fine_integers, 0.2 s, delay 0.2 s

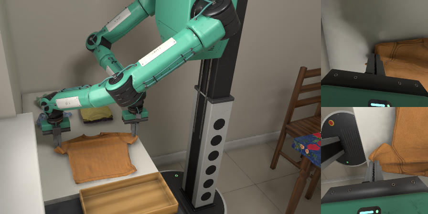R 284 3 814, 0 0 -100, 100 1 0, 2. L 624 -17 810, -1 0 -100, -100 0 1, 2. Base. Camera 679 1141 1633, -36 -80 -49, -92 38 7
28387,301,81367,22100,22324,80,234,62406,-1675,80996,22165,-22195,-65,235,0,0,0

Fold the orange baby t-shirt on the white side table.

28844,538,80874,22105,22337,62,147,62002,-1486,80561,22255,-22092,-80,185,-1,-3,-3
